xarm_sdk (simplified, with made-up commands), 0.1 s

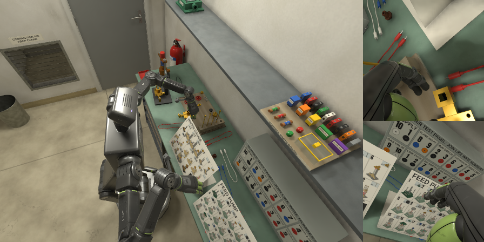R 305 -315 1205, -1 0 -100, 100 1 -1, 96, tips 15 -12 123, 21 106 124, 4 106 125, -13 107 122, -28 104 102. L 472 333 938, 6 36 -93, -27 90 33, 47, tips 15 -16 125, 24 -78 125, 6 -78 126, -10 -40 66, -21 -39 59. Base. Camera 192 -593 2114, 13 59 -80, 99 -17 4
right.set_servo_cartesian([304.6, -314.7, 1204.9, -179.7, 0.2, 90.3])
right.set_gripper_position(850)
right.move_thumb(15.0, -12.1, 123.1)
right.move_index(21.1, 105.7, 124.2)
right.move_middle(4.0, 106.3, 125.3)
right.move_ring(-12.5, 106.7, 121.6)
right.move_little(-28.1, 104.4, 102.2)
left.set_servo_cartesian([471.7, 333.4, 937.5, 160.3, 8.5, -166.5])
left.set_gripper_position(413)
left.move_thumb(15.1, -16.0, 124.6)
left.move_index(23.5, -77.7, 125.5)
left.move_middle(6.2, -77.8, 125.6)
left.move_ring(-9.8, -40.1, 65.9)
left.move_little(-21.4, -39.5, 59.5)
base.move(0.0, 0.0, 0.0)

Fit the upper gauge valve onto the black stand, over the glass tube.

right.set_servo_cartesian([304.6, -314.6, 1204.9, -179.6, 0.2, 90.3])
right.move_thumb(14.9, -12.0, 123.1)
left.set_servo_cartesian([471.0, 332.5, 925.6, 160.3, 8.5, -166.5])
left.set_gripper_position(412)
left.move_thumb(14.4, -15.5, 124.6)
left.move_index(24.0, -77.3, 126.2)
left.move_middle(6.2, -77.8, 125.7)
left.move_ring(-9.8, -40.2, 65.5)
left.move_little(-21.2, -39.5, 59.1)
base.move(0.1, -0.2, 0.0)
